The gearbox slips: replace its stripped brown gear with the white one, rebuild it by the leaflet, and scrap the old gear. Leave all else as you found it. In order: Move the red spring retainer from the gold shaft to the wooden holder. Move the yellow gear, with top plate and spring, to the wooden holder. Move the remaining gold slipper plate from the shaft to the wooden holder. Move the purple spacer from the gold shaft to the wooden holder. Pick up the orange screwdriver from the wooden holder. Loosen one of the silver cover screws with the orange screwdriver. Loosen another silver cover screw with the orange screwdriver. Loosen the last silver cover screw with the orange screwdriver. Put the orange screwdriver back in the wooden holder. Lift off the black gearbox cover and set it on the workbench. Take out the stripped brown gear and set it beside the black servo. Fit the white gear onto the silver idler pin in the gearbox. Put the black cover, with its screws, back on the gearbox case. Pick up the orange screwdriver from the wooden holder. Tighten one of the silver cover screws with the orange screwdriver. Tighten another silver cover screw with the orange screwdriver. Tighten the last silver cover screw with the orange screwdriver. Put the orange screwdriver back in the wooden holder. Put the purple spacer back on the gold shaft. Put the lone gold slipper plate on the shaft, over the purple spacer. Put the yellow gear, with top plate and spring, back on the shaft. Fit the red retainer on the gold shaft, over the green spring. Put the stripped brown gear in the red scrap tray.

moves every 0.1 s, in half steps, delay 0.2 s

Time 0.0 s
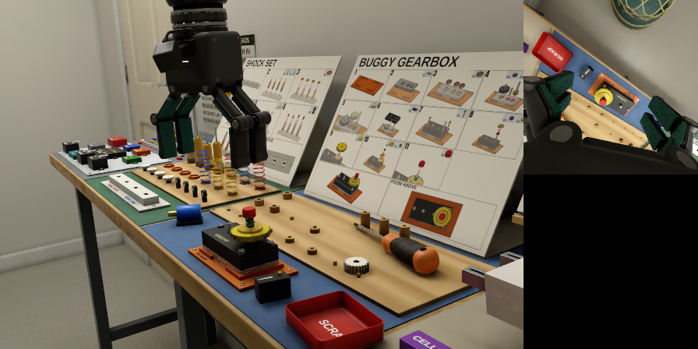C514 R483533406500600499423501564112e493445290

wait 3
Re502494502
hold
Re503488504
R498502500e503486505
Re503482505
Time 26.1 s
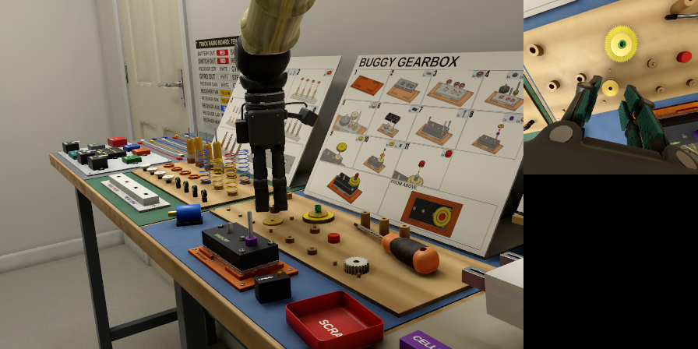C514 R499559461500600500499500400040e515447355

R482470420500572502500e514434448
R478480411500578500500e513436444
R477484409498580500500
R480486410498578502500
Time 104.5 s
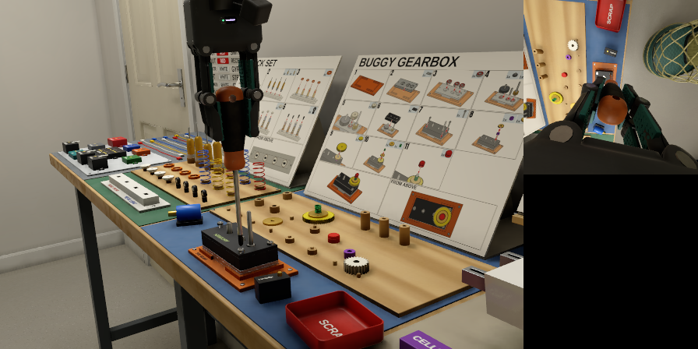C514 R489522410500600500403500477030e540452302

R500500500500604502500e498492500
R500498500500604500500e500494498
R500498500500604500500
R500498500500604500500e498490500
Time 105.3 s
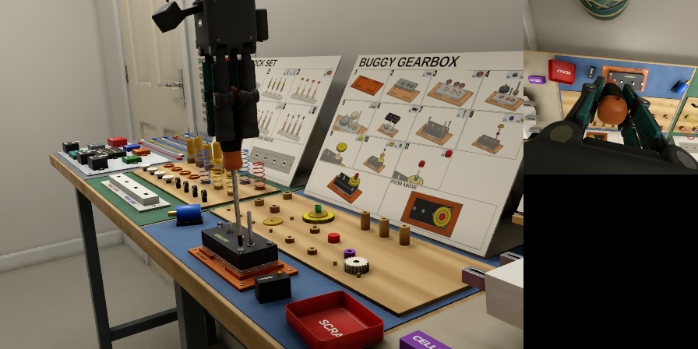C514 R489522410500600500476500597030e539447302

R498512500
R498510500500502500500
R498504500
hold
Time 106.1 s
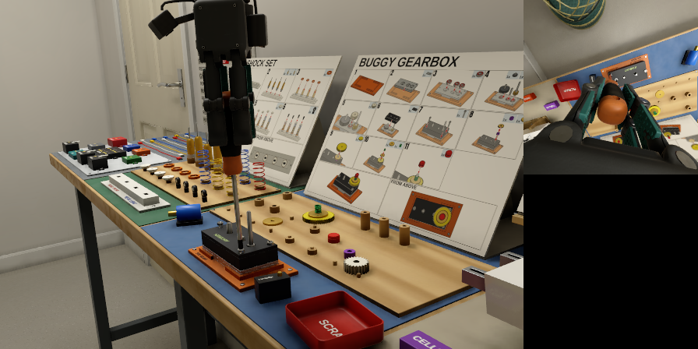C514 R489524410500600500504500600030e539447302

R498504500500394500500
R500504500500392500500e502518502
R500504500500394500500
R498504500500394500500e504514497
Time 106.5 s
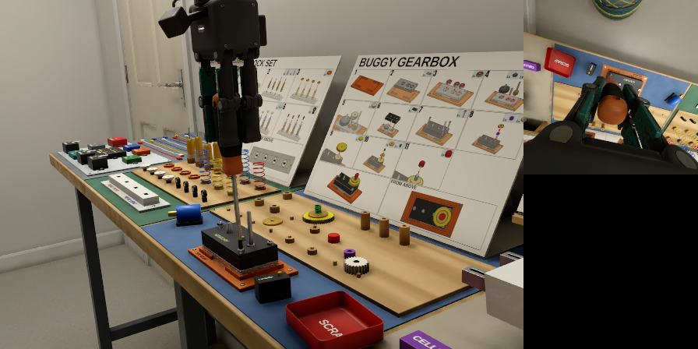C514 R489524410500600500441500581030e539449302

R498504500500394500500
R498504500500394500500e504514497
R500504500500394500500
R500504500500394500500e504516497
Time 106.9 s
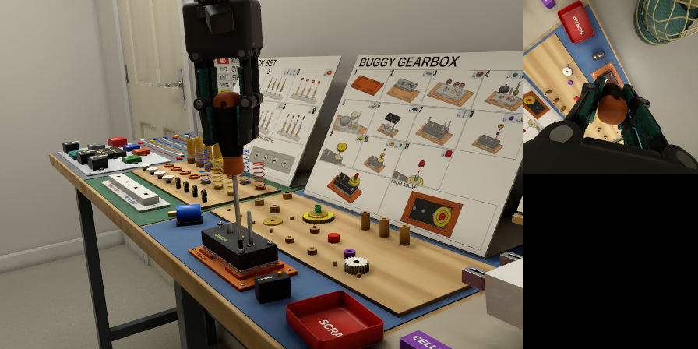C514 R489524410500600500401500517030e539451302

R500504500500394500500
R498504500502394500500e502516500
R498504498502394500500
R500504498502394500500e503510493
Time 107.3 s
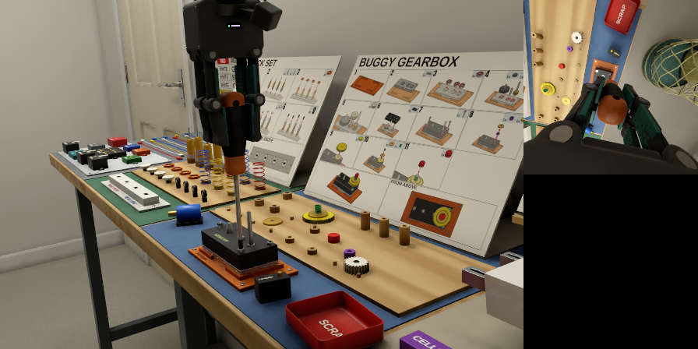C514 R489524410500600499418500442030e540453302

R500504500500394500500e503512495
R500504500500394500500e502514500
R500504500500394500500
R500504500500396502500e502510498
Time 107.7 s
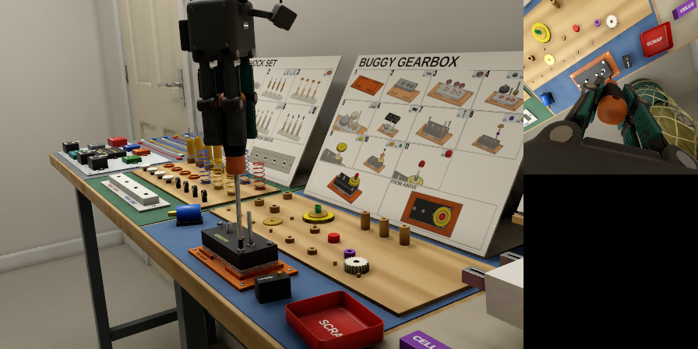C514 R488524410500600500482500402030e540455302

R500504500500394502500e503516495
R500504500500394502500
R500504500500392502500e502510498
R500504500502396500500e502516498
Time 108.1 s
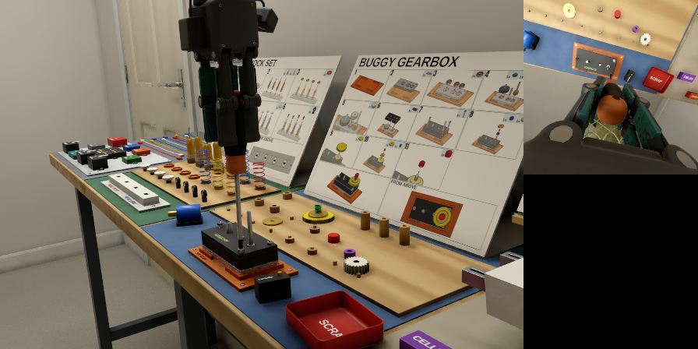C514 R489524410500600499564499423030e540456302

R500504500500412502500
R500504500500432502500
R500496500500460502500e500504500
R498486500500492500500
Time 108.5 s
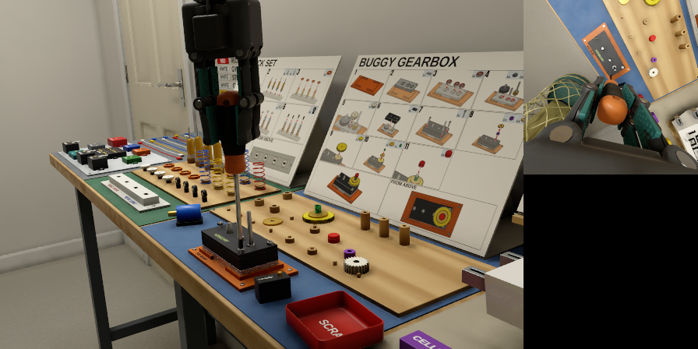C514 R489524410500600499598500482030e540458302

R498486500500540500500e500492498
R498492500500582500500e500492498
R498500500500600500500e500498500
R500500500500604500500
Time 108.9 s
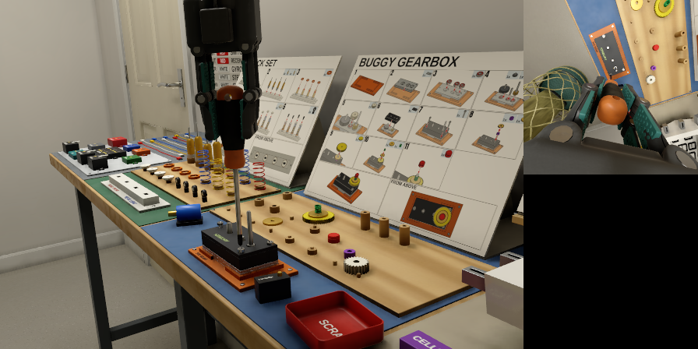C514 R489522410500600500598500480030e540457302

R498500500500604500500e500490498
R498498500500604500500
R498498500500602500500e498496502
R498498500500602500500
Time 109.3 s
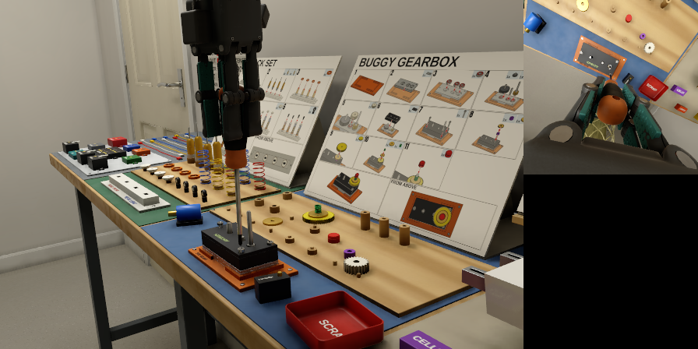C514 R489522410500600500556500417030e540456302

R500502500500604500500e498496502
R500498500500604500500
R498500500500604500500e498494502
R498498500500604500500
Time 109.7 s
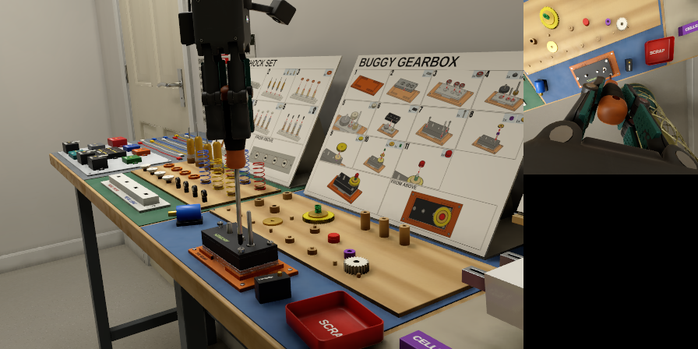C514 R489522410500600500473500404030e540453302

R498500500500604500500e498488500
R500498502500604500500e497492505
R500500500498604500500
R500498500500604502500e498492500
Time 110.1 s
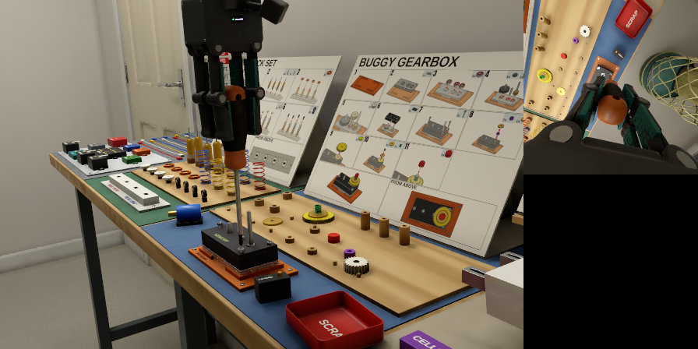C514 R489522410500600500418500442030e540451302

R498498502500606500500
R500500500500604500500e498492500
R500498500500602500500
R500500500500604500500e498492500
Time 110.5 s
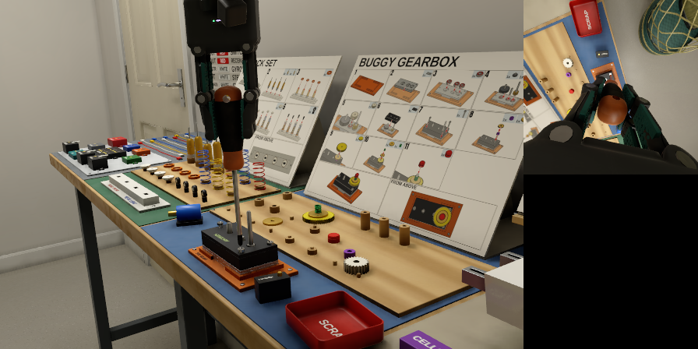C514 R489522410500600500402500517030e539449302

R500498500500606500500
R498500500500602500500e498494502
R498498500500600500500
R500500500500586500500e498492500
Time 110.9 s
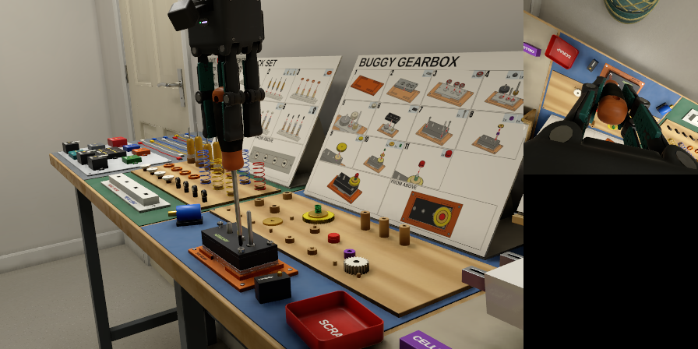C514 R489522410500600500442500581030e539447302

R500500500500566500500
R500508500500538502500
R500512500
R500510500
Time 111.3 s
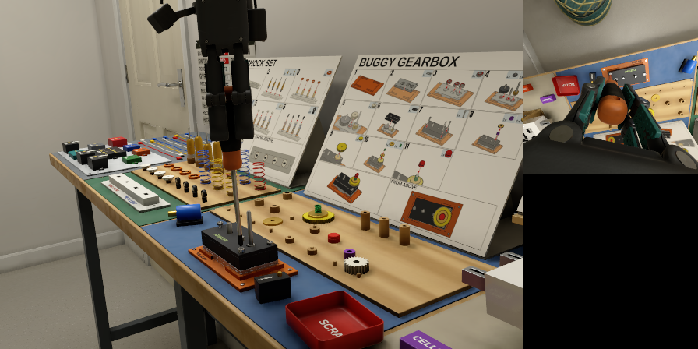C514 R489523410500600500505500600030e538445302

hold
R498504500
hold
R498504500500492500500
R498504500500456500500e502512502
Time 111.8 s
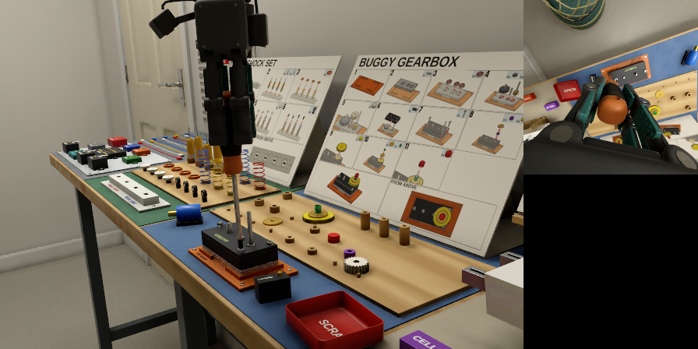C514 R489524410500600500507500600030e538445302

R498504500500418500500e504516499
R498504500500398500500e504518499
R498504500500394500500
R498504500500394500500e502516502
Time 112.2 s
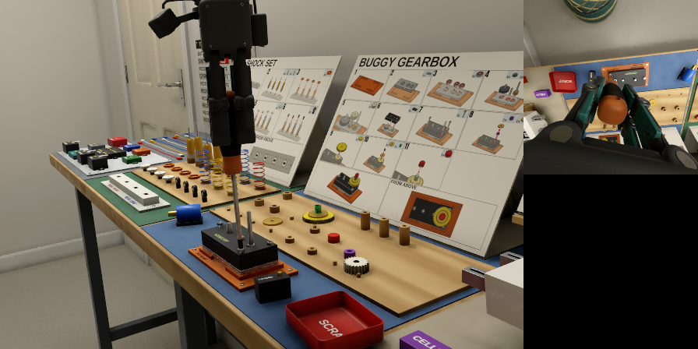C514 R489524410500600500477500597030e539446302

R498504500500394500500
R500504500500394500500e504514497
R500504500500394500500
R500504500500394500500e504514497
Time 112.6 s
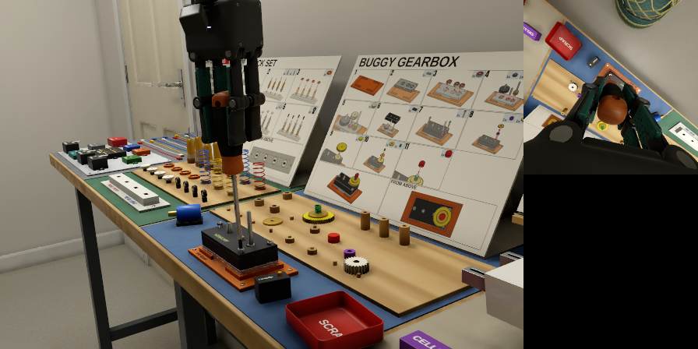C514 R489524410500600500415500553030e539449302

R500504500500394500500
R500504500500394500500e504516497
R500504500500394500500
R500504500502394500500e503514495
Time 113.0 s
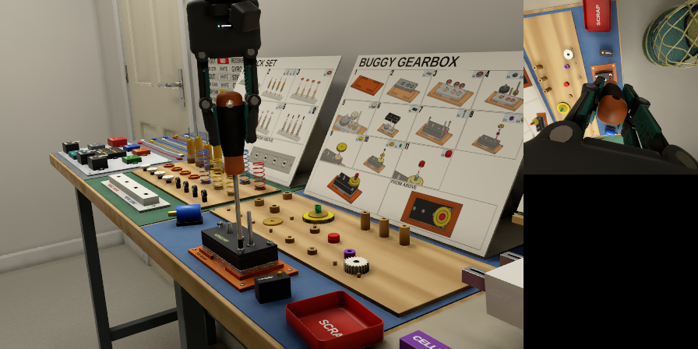C514 R489524410500600499405500468030e540451302

R500504500502392500500
R498504500502394500500e502516500
R500504500500394500500
R500504500500394500500e502514500
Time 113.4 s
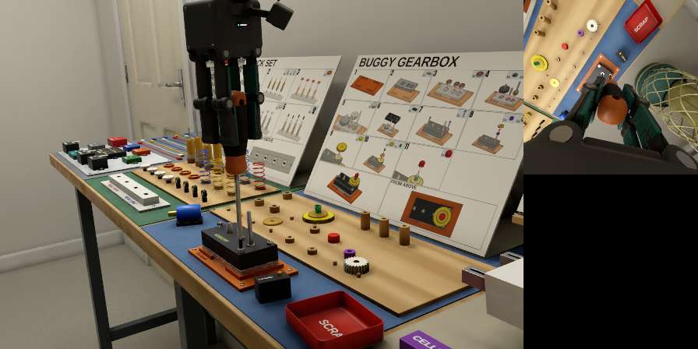C514 R489524410500600500446500416030e540453302

R500504500502394500500
R500504500502394500500e502512498
R500504500500394502500
R500504500500394500500e503514495
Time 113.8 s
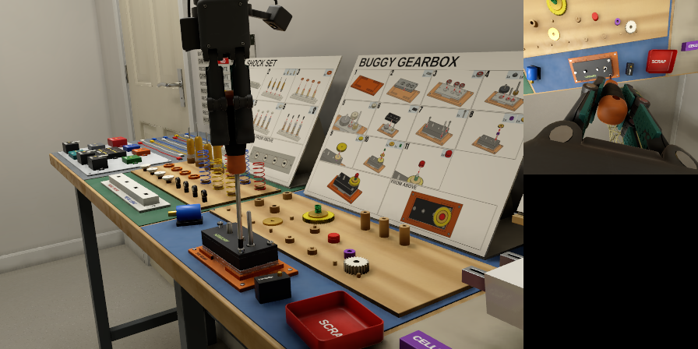C514 R489524410500600500530500405030e540455302

R500504500500392500500
R500504500500396502500e503514495
R500504500500412502500
R500504500500432500500
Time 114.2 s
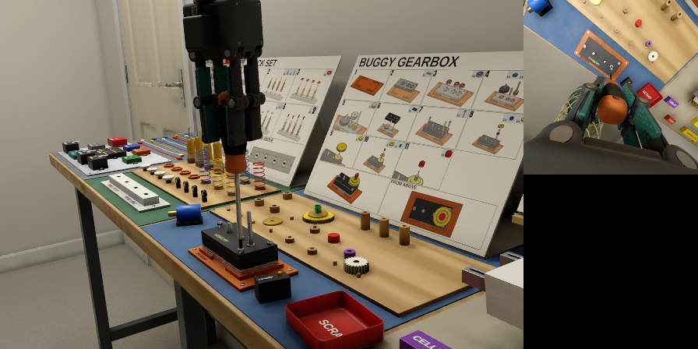C514 R489524410500600500589499454030e540457302

R498496500500460500500e502504498
R498488500500492500500
R500486500500540502500
R500492500500582502500e498492500
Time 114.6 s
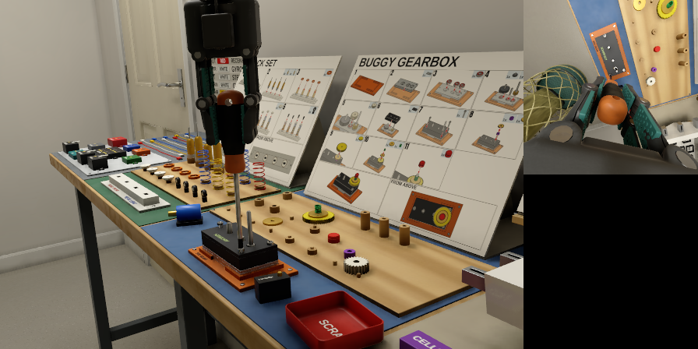C514 R489523410500600500600499492030e540457302

R498498500500600500500e498496502
R498500500500602500500e500494498
R500500500500604500500e498490500
R500498500500604500500e498488500
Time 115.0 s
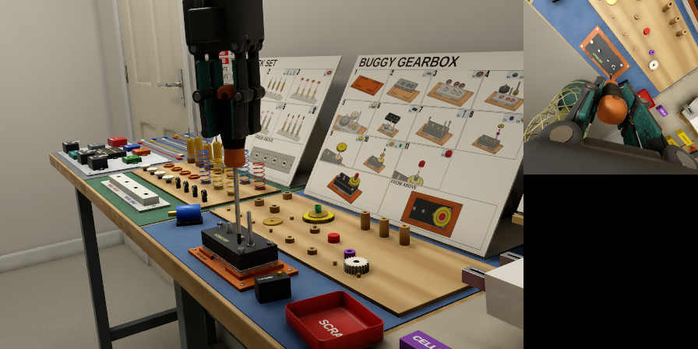C514 R489522410500600500583500445030e540456302

R498498500500604500500e498492502
R498500500498604500500
R498500500498604500500e498492502
R498498500500604500500
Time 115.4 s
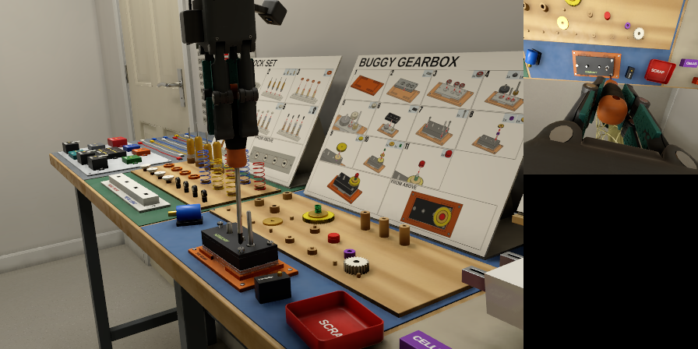C514 R489522410500600500512500401030e540453302

R498498500500606500500e498490500
R500498500500604500500e498496502
R500502500500604500500
R500500500500604500500e498490500
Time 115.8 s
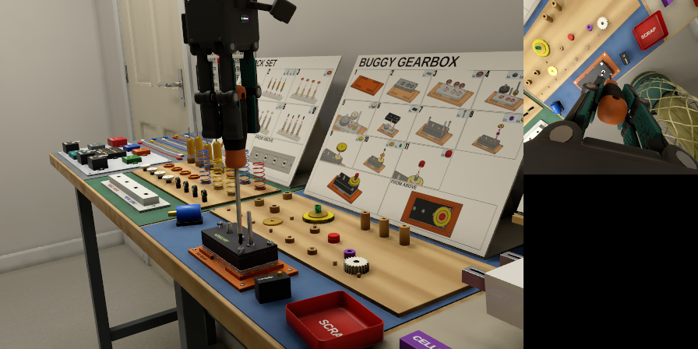C514 R489522410500600500446500416030e540451302

R498498500500604500500
R498498500500602500500e498490500
R498498500500602500500
R500500500498606500500e498492502
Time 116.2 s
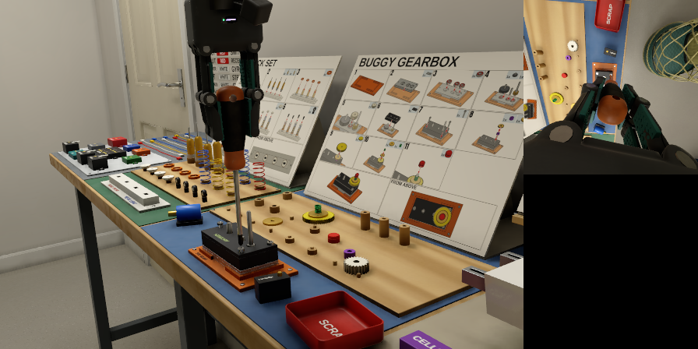C514 R489522410500600500402500478030e539449302

R500498502498606500500
R498500502500604500500e498490500
R498498500500602500500e498492500
R500498498500602500500e498494500
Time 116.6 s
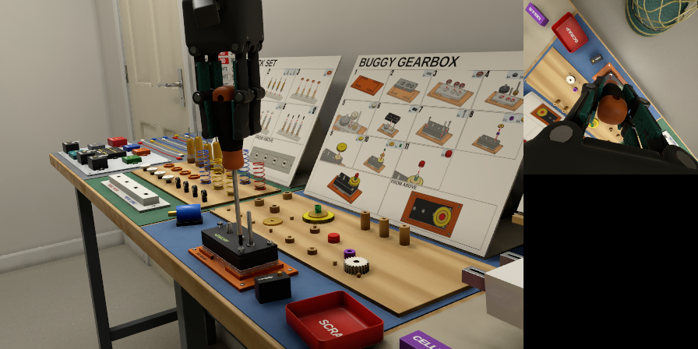C514 R489522410500600499421501561030e539446302

R500498500500600500500
R500502500500586500500e498488498
R500500500500566500500
R498506500500538500500
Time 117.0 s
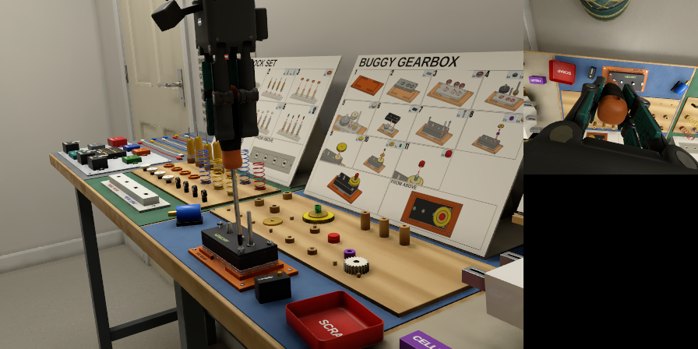C514 R489522410500600499476501597030e538444302

R498512500
R500512500
hold
R500504500500500500500
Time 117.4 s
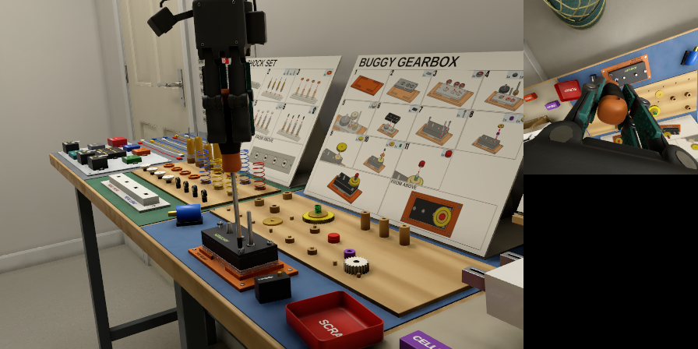C514 R489524410500600500507500600030e538443303

hold
R500504500500492500500e502510500
R500504500500456500500e504516499
R498504498500418500500
R498504498500398500500e502514502
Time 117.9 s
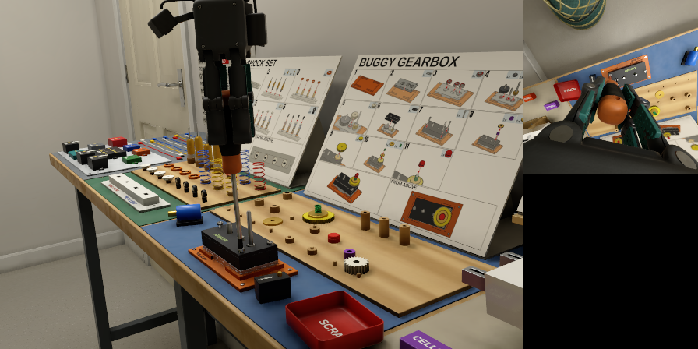C514 R489524410500600500501500600030e538445302

R498504500500394500500
R500504500500394500500e504514497
R500504500500394500500e504520499
R500504498500394500500
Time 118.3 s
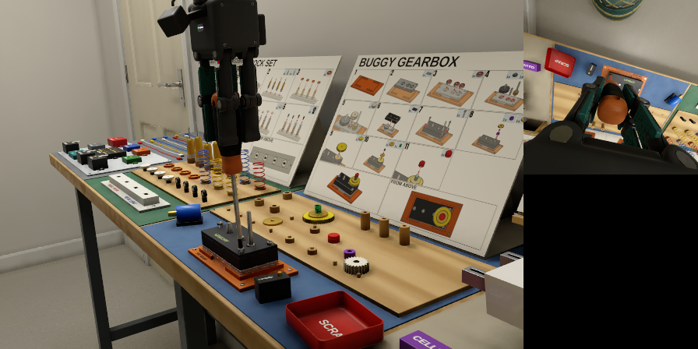C514 R489523410500600500442500581030e538446302

R500504500500394500500e504512497
R500504500500394500500e502516502
R500504500500394500500
R500504500500394500500e502512500
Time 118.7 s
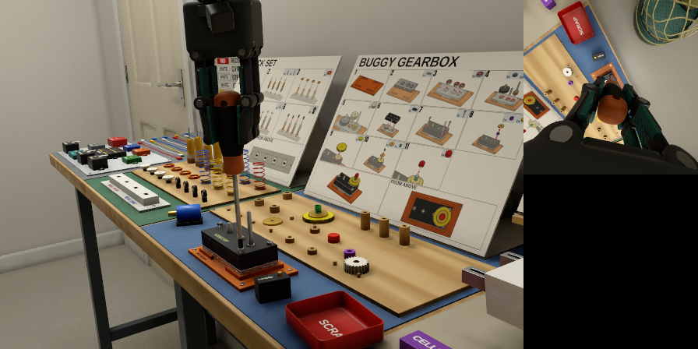C514 R489523410500600500401500517030e539449302

R500504500500394500500e502518502
R500504500500394500500
R500504500500392500500e502512500
R500504500502394500500
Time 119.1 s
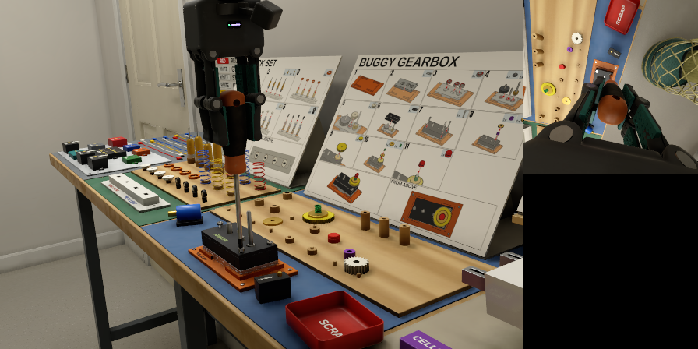C514 R489523410500600499418500443030e540451302

R500504500500394500500e504516497
R500504500500394500500
R500504502500394500500e502512500
R500504500500392500500
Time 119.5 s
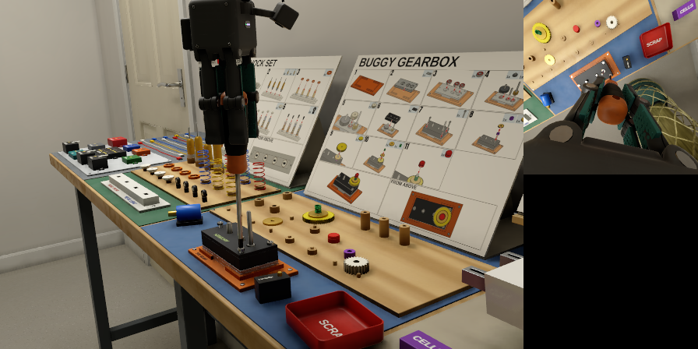C514 R489523410500600500482500402030e540453302

R498504500500394500500e502514500
R500504500500396500500
R500504500500394502500e503514495
R500504500500396502500
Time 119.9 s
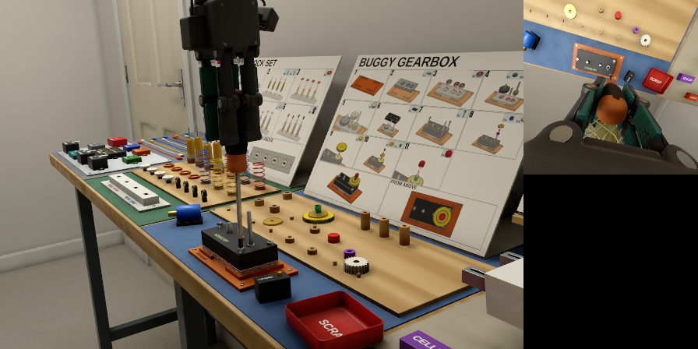C514 R489523410501600500557499418030e540454302

R498504500500412500500e502514500
R498504500500432500500
R498494500500462500500
R500486500500492502500
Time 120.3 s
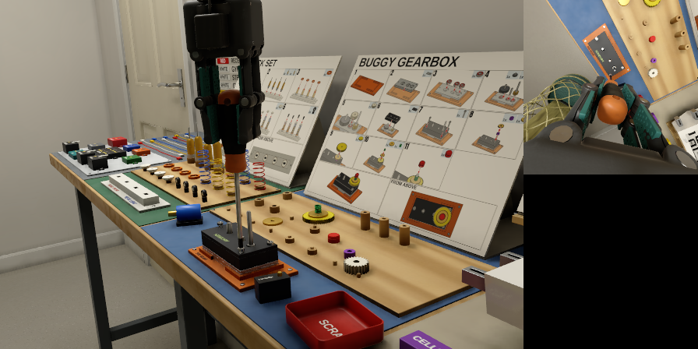C514 R489523410500600500597500476030e540456302

R500486500500540502500e500496498
R500494500500582500500e500492498
R500500500498600500500e498492502
R498498500498602500500
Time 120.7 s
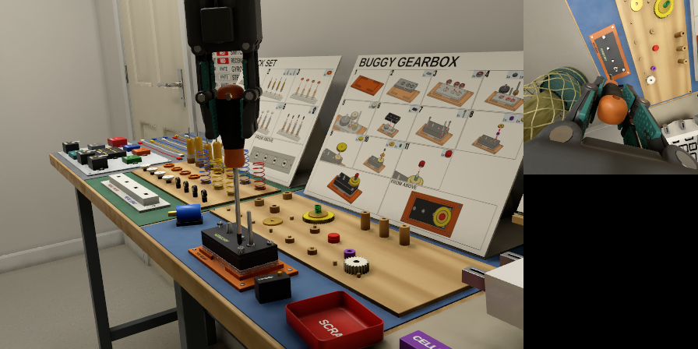C514 R489522410500600500598501479030e540456301

R498498500500604500500e498488500
R500500498500604498500e500492498
R500500498500604500500e500496498
R500498500500604500500
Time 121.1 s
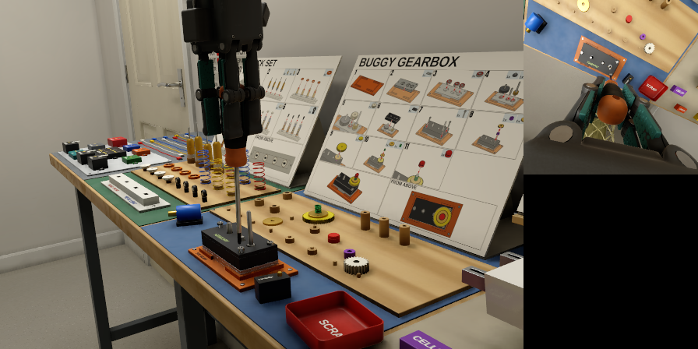C514 R489522410500600500549500413030e540453302

R498498500500604500500e498490500
R498498500500606500500
R498502500500604500500e498494502
R498500500500604500500
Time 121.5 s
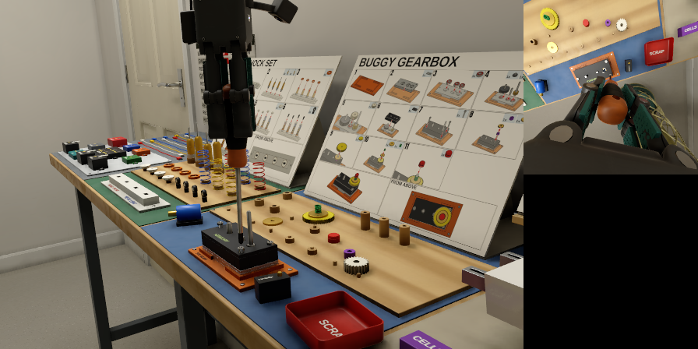C514 R489522410500600500473500404030e540451301

R498500500500604500500e498494502
R498498500500604500500
R500498498498604500500e498490500
R500498500500602500500
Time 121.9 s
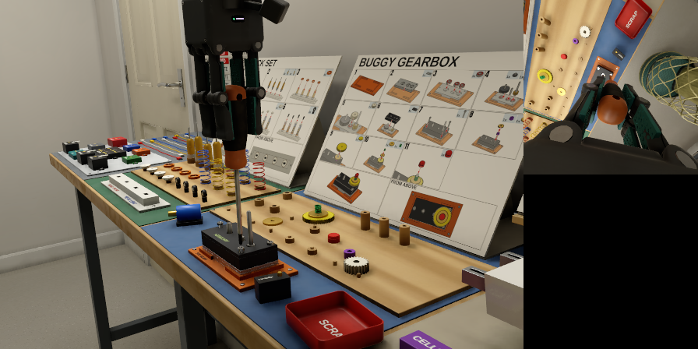C514 R489522410500600500413500451030e539449302

R498500500500604500500e498490500
R498498500500606500500
R498498500500606502500e498490500
R498498502500604502500e498492500
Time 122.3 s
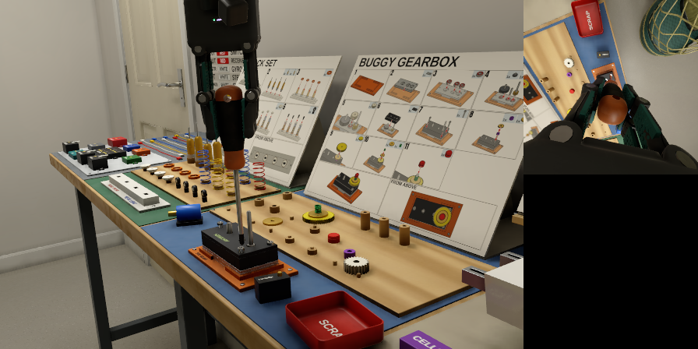C514 R489522410500600500401500516030e539447302

R498502500500604500500e498490500
R498500500500604500500e496488503
R498498502500600500500
R498498502500586500500e496488503
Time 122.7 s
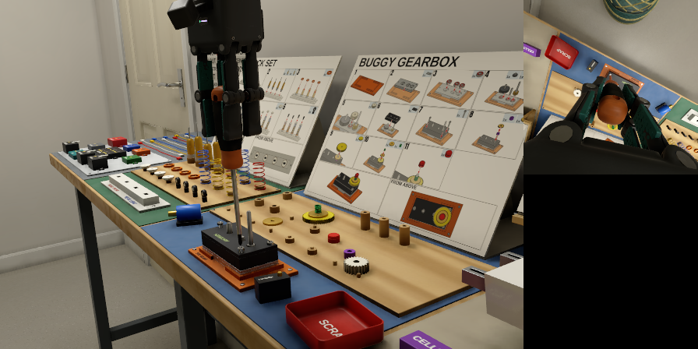C514 R489522410500600500450500586030e538443302

R500500500500566500500
R500508500500538500500
R500512500
R498510500
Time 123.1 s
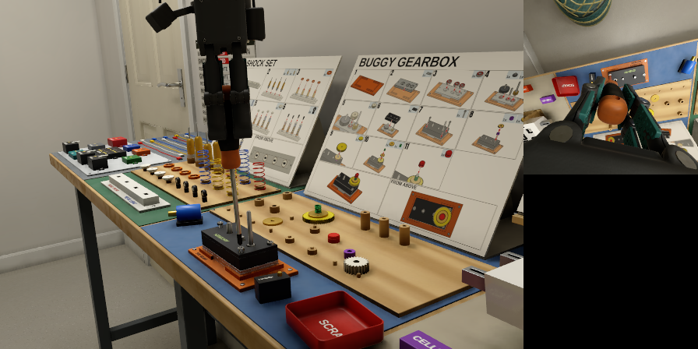C514 R489522410500600500501500600030e537441302

hold
R500504500
hold
R500504500500492500500
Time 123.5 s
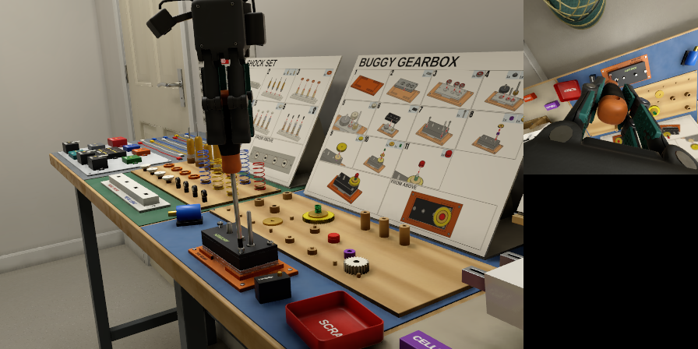C514 R488523410500600500507500600030e537441303

R500504500500456500500e502514502
R500504500500418500500e505520497
R500504498500398500500e505520497
R500504498500394500500
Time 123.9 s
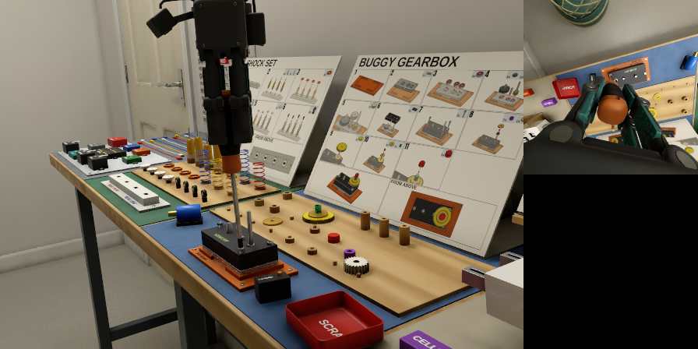C514 R489523410500600500485500599030e538443303

R500504498500394500500e504516497
R500504500500396500500
R500504500500394500500e502516502
R500504500500394500500e504516499
